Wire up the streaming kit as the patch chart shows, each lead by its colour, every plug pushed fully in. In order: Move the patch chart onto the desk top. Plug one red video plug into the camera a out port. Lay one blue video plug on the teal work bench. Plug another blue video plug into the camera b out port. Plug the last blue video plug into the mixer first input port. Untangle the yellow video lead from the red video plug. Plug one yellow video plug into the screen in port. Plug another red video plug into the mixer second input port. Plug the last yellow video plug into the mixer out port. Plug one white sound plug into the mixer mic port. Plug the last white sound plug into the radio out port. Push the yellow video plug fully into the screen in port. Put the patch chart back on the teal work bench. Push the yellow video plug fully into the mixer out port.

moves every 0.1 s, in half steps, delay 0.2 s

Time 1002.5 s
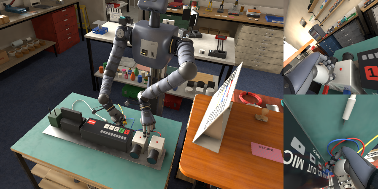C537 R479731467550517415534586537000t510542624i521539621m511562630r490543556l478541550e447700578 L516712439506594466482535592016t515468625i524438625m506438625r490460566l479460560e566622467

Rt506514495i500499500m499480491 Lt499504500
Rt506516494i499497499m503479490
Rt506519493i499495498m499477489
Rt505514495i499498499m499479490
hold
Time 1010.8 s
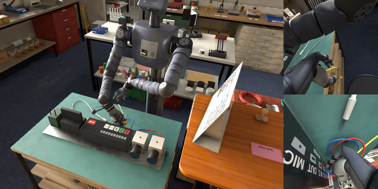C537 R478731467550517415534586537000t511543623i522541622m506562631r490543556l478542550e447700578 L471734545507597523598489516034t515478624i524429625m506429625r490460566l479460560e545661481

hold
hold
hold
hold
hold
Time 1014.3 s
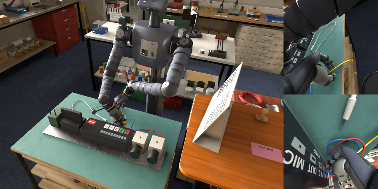C537 R478731467550517415534586537000t511543623i522541622m506562631r490543556l478542550e447700578 L472738527506600505597493523021t515471624i524435625m506435625r490460566l479461560e548659478

hold
hold
hold
hold
hold
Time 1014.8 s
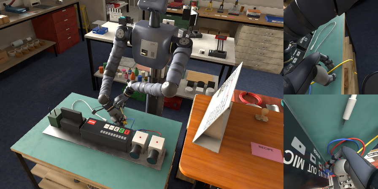C537 R478731467550517415534586537000t511543623i522541622m506562631r490543556l478542550e447700578 L472739527506600505597493523022t515471624i524435625m506435625r490460566l479461560e549659478

hold
hold
hold
hold
hold
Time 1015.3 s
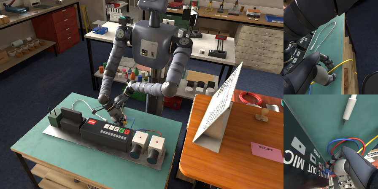C537 R478731467550517415534586537000t511543623i522541622m506562631r490543556l478542550e447700578 L472739527506600505597493523022t515471624i524435625m506435625r490460566l479461560e549659478

hold
Lt500495500i500505500m500504500
hold
L500502500t500495500i500505500m500505500
Lt500496500i500506500m500505500
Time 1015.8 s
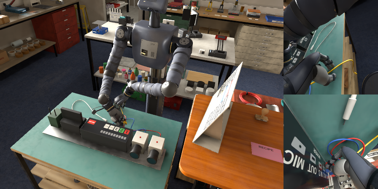C537 R478731467550517415534586537000t511543623i522541622m506562631r490543556l478542550e447700578 L472739527506600505597493523018t515469624i524437626m506437625r490460566l479461560e549659478

Lt500496500i500505500m500504500
Lt500496500i500506500m500505500
Lt500496500i500506500m500505500
Lt500496500i500506500m500505500
Lt500495500i499507499m500505500
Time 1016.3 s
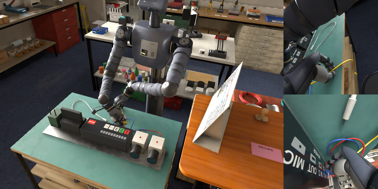C537 R478731467550517415534586537000t511543623i522541622m506562631r490543556l478542550e447700578 L472739527506600505597493523004t515463624i524444626m506444625r490460566l479461560e549659478

Lt500494500i499507498m500505500
Lm500506499
Lt500497498m500506499
L501502502t500488496i498506498m500505497l500500499
Lt501480493i497509497m499508496r500500497l500500497
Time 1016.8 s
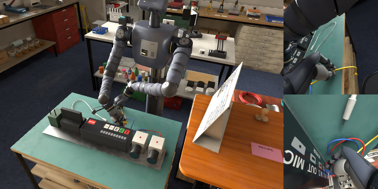C537 R478731467550517415534586537000t511543623i522541622m506562631r490543556l478542550e447700578 L472738527506600505597493523000t515463626i525449626m506448626r490460566l479461560e548659478

Lt502473490i496512495m499509494l501500497
Lr500500497
Lr500500497l501499498
Lm498510495l501500498
Lr500500497l500500498
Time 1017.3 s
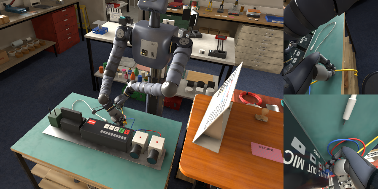C537 R478731467550517415534586537000t511543623i522541622m506562631r490543556l478542550e447700578 L472739527506600505597493523000t516460625i525452625m507450625r490460563l479461557e548659478

Lr500500497l500500498
Ll500500498
Rt506518493i499497499m499477489 Lr500499497l500499498
Rt506516494i499498499m500478490 Ll500499498
Rt506519492i498496498m501476488
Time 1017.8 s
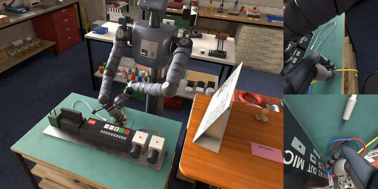C537 R478731467550517415534586537000t511543623i522541622m505562631r490543556l478542550e447700578 L472739527506600505597493523000t516460625i525451625m505450625r490460559l479460553e548659478

Rt506522490i498494497m503475487 Lr499499499l500499499
Rt507524489i498494497 Ll500499499
Rt508528487i498493496m495472485 Li495510496r499499499
Rt508526488i498495497m494473486 Lr500498499
Rt508527487i498495497m495472486
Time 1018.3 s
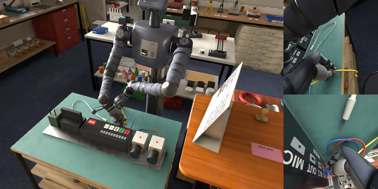C537 R479731467550517415534586537000t511543623i521540622m510562631r490543556l478542550e447700578 L472739527506600505597493523000t516460625i525451625m505451625r490459557l478458551e548659478

Rt507522490i499496498m496474487
Rt507518493i500498499m496476489
Rt506514495i500499500m497478490
Rt506515495
Rt506514495
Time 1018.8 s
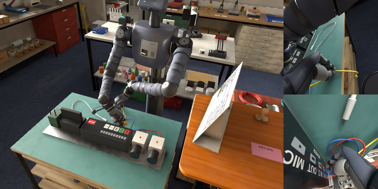C537 R478731467550517415534586537000t511543623i521540622m508563631r490543556l478542550e447700578 L472739527506600505597493523000t515460625i524452625m505451625r490457556l478458551e548659478

hold
Rt506515495
Rt506514495i500498499
Rt506515495
hold
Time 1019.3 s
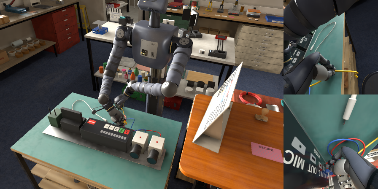C537 R478731467550517415534586537000t511544624i521542622m504562631r490543556l478542550e447700578 L472739527506600505597493523000t515460625i524452625m505451625r490457556l478458551e548659478

Rt506516493i499497499m502477489
Rt505514494i499498499m502478489
Rm499478490
Rt506518493i499498499m493477489
Rt507522491i499497499m494475488
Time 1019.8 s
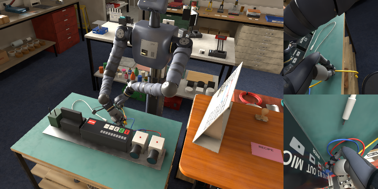C537 R479731467550517415534586537000t511542624i521540622m512563631r490543556l478542550e447700578 L472739527506600505597493523000t515460625i524452625m505451625r490457556l478458551e548659478

Rt506516495i499500500m497478490
Rt506519493i499499499m495477489
Rt506515495i499500500m497478490
Ri500498499
hold
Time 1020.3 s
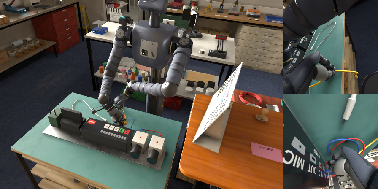C537 R478731467550517415534586537000t511543624i521541622m505563631r490543556l478542550e447700578 L472739527506600505597493523000t515460625i524452625m505451625r490457556l478458551e548659478

hold
hold
Ri499499499
hold
hold
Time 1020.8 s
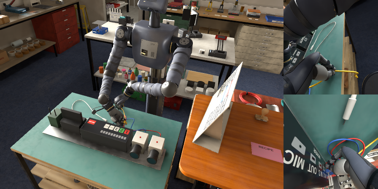C537 R478731467550517415534586537000t511543624i523541622m505563631r490543555l478542550e447700578 L472739527506600505597493523000t515460625i524452625m505451625r490457556l478458551e548659478

hold
hold
hold
hold
hold
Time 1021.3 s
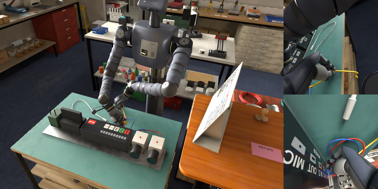C537 R478731467550517415534586537000t512544624i522542622m505563631r490543555l478542550e447700578 L472739527506600505597493523000t515460625i524452625m505451625r490457556l478458551e548659478

hold
hold
hold
hold
hold
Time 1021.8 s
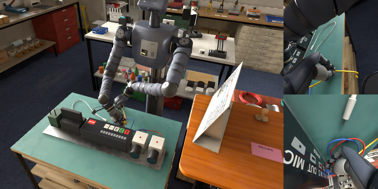C537 R478731467550517415534586537000t512544624i522542622m505563631r490543555l478542550e447700578 L472739527506600505597493523000t515460625i524452625m505451625r490457556l478458551e548659478

hold
hold
hold
hold
hold
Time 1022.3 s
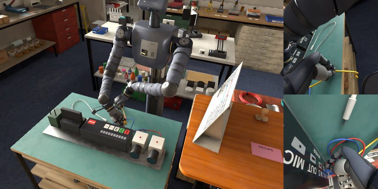C537 R478731467550517415534586537000t512544624i522542622m505563631r490543555l478542550e447700578 L472739527506600505597493523000t515460625i524452625m505451625r490457556l478458551e548659478

hold
hold
hold
hold
hold
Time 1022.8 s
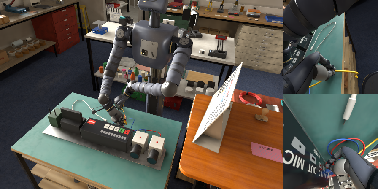C537 R478731467550517415534586537000t512544624i522542622m505563631r490543555l478542550e447700578 L472739527506600505597493523000t515460625i524452625m505451625r490457556l478458551e548659478

hold
hold
hold
hold
hold
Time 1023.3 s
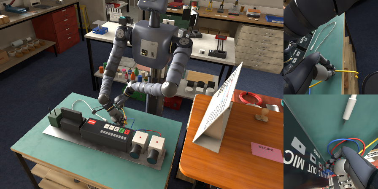C537 R478731467550517415534586537000t512544624i522542622m505563631r490543555l478542550e447700578 L472739527506600505597493523000t515460625i524452625m505451625r490457556l478458551e548659478

hold
hold
hold
hold
hold
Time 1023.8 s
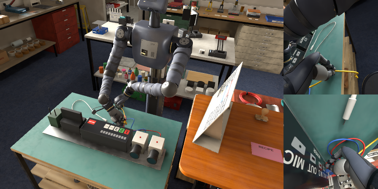C537 R478731467550517415534586537000t512544624i522542622m505563631r490543555l478542550e447700578 L472739527506600505597493523000t515460625i524452625m505451625r490457556l478458551e548659478

hold
hold
hold
hold
hold
hold
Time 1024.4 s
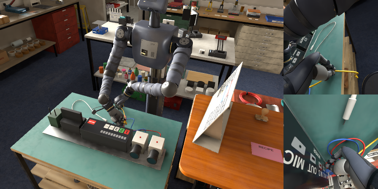C537 R478731467550517415534586537000t512544624i522542622m505563631r490543555l478542550e447700578 L472739527506600505597493523000t515460625i524452625m505451625r490457556l478458551e548659478

hold
hold
hold
hold
hold
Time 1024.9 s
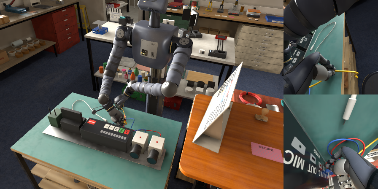C537 R478731467550517415534586537000t512544624i522542622m505563631r490543555l478542550e447700578 L472739527506600505597493523000t515460625i524452625m505451625r490457556l478458551e548659478

hold
hold
hold
hold
hold
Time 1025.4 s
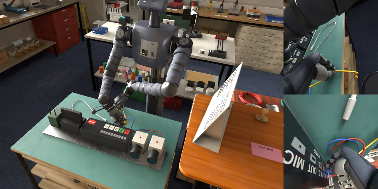C537 R478731467550517415534586537000t512544624i522542622m505563631r490543555l478542550e447700578 L472739527506600505597493523000t515460625i524452625m505451625r490457556l478458551e548659478

hold
hold
hold
hold
hold
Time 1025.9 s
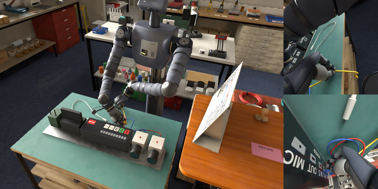C537 R478731467550517415534586537000t512544624i522542622m505563631r490543555l478542550e447700578 L472739527506600505597493523000t515460625i524452625m505451625r490457556l478458551e548659478

hold
hold
hold
hold
hold
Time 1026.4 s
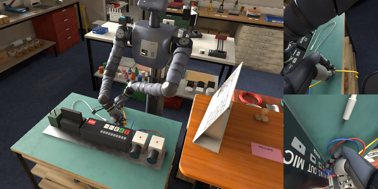C537 R478731467550517415534586537000t512544624i522542622m505563631r490543555l478542550e447700578 L472739527506600505597493523000t515460625i524452625m505451625r490457556l478458551e548659478

hold
hold
hold
hold
hold
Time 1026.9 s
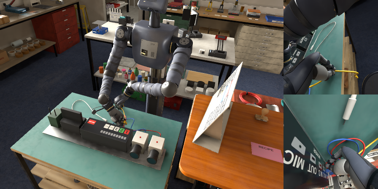C537 R478731467550517415534586537000t512544624i522542622m505563631r490543555l478542550e447700578 L472739527506600505597493523000t515460625i524452625m505451625r490457556l478458551e548659478

hold
hold
hold
hold
hold
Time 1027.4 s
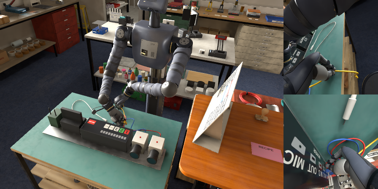C537 R478731467550517415534586537000t512544624i522542622m505563631r490543555l478542550e447700578 L472739527506600505597493523000t515460625i524452625m505451625r490457556l478458551e548659478

hold
hold
hold
hold
hold
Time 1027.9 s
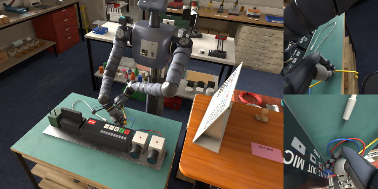C537 R478731467550517415534586537000t512544624i522542622m505563631r490543555l478542550e447700578 L472739527506600505597493523000t515460625i524452625m505451625r490457556l478458551e548659478

hold
hold
hold
hold
hold
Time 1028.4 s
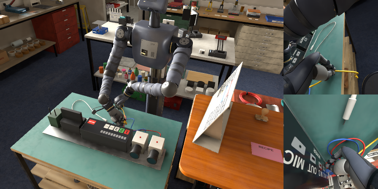C537 R478731467550517415534586537000t512544624i522542622m505563631r490543555l478542550e447700578 L472739527506600505597493523000t515460625i524452625m505451625r490457556l478458551e548659478

hold
Rt505516493i499497499m500477489
Rt505514495i499498500m500478490
hold
hold
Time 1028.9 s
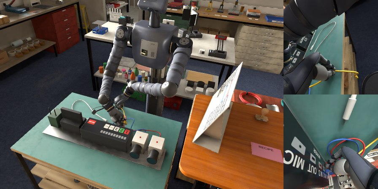C537 R478731467550517415534586537000t512544624i523542622m505563631r490543555l478542550e447700578 L472739527506600505597493523000t515460625i524452625m505451625r490457556l478458551e548659478

hold
hold
hold
hold
Rt505515494i499497499
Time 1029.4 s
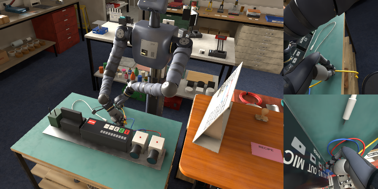C537 R478731467550517415534586537000t511543624i522542623m504562631r490543555l478542550e447700578 L472739527506600505597493523000t515460625i524452625m505451625r490457556l478458551e548659478

Ri499498499
hold
hold
hold
hold
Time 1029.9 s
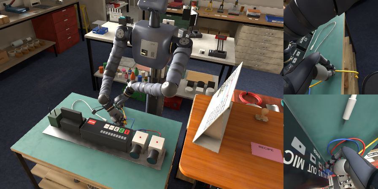C537 R478731467550517415534586537000t512544624i522542623m504562631r490543555l478542550e447700578 L472739527506600505597493523000t515460625i524452625m505451625r490457556l478458551e548659478

hold
hold
Ri499497499
hold
hold
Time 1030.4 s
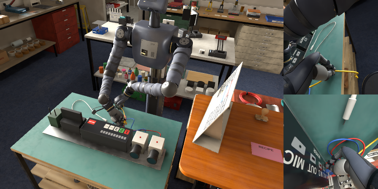C537 R478731467550517415534586537000t512544624i522542623m504562631r490543555l478542550e447700578 L472739527506600505597493523000t515460625i524452625m505451625r490457556l478458551e548659478

hold
hold
hold
hold
hold
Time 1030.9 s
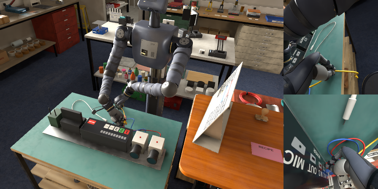C537 R478731467550517415534586537000t511544624i522542623m504562631r490543555l478542550e447700578 L472739527506600505597493523000t515460625i524452625m505451625r490457556l478458551e548659478

hold
Ri499498499
hold
hold
hold
